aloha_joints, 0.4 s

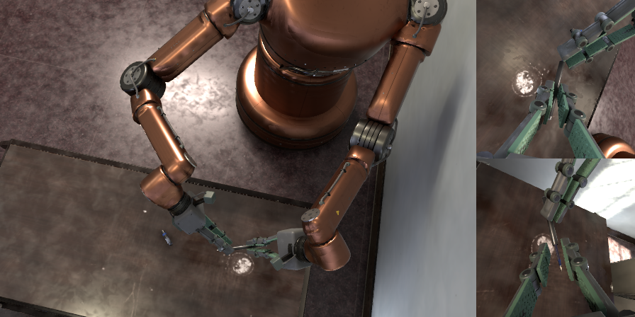R joints 52 60 -12 101 88 -68 97, 811 -256 125, 34 65 -68, 80 17 57, 22. L joints 93 0 -6 51 52 -97 149, 813 -177 123, -16 -62 -77, -92 -18 34, 9. Torso joints 30. Camera 1107 -249 1394, -40 1 -92, -6 100 4
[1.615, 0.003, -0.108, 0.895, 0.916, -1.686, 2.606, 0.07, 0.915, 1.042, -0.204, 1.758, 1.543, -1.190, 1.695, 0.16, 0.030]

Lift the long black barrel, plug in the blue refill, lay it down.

[1.595, 0.004, -0.130, 0.902, 0.889, -1.645, 2.570, 0.00, 0.893, 1.083, -0.160, 1.782, 1.584, -1.211, 1.696, 0.16, 0.030]
